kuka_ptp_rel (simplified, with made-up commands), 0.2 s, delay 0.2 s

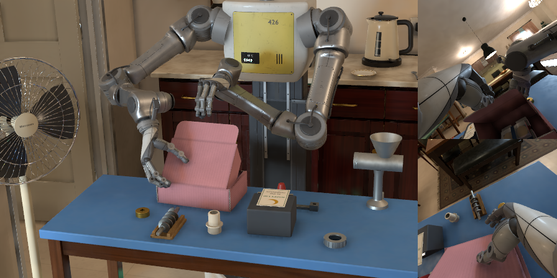R joints 42 47 -48 105 56 -60 109, 681 -120 109, -5 80 -59, 75 -36 -55, 74, tips 11 6 134, 25 96 136, 7 96 135, -11 97 131. L joints 41 5 -72 117 -41 -105 67, 516 -92 237, 67 -1 -74, -74 2 -67, 0, tips 18 -45 134, 25 -55 136, 7 -55 135, -11 -56 132. Torso joints 722. Base. Camera 2389 619 854, -89 -33 -33, -33 94 -4

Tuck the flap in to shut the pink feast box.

R: PTP_REL {A1 -0.34, A2 0.21, A3 0.06, A4 0.55, A5 -0.51, A6 -0.13, A7 0.51}
R: GRIP(75.5)
L: PTP_REL {A1 -0.57, A2 1.03, A3 0.56, A4 -1.03, A5 0.79, A6 2.56, A7 1.39}
